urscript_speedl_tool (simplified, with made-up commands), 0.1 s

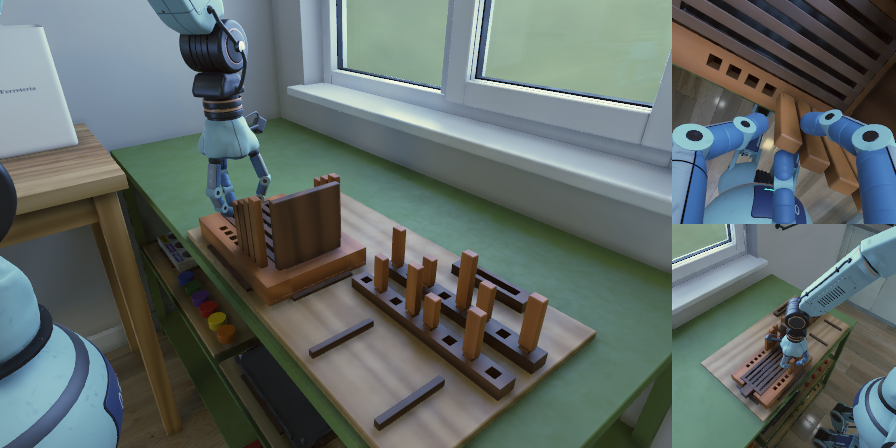R -177 324 682, 1 100 -3, 57 -3 -82, 32, tips 0 -23 146, 21 12 146, -21 12 146. Base. Camera 466, -1 47 88, 100 2 0

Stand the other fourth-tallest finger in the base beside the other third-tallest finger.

speedl(in_tool([0.007, 0.008, -0.136, 0.00, 0.00, 0.00]), a=5)
rq_move(198)
set_thumb([0.000, 0.000, 0.000])
set_index([0.000, 0.000, 0.000])
set_middle([0.000, 0.000, 0.000])
set_base([0.000, 0.000, 0.00])
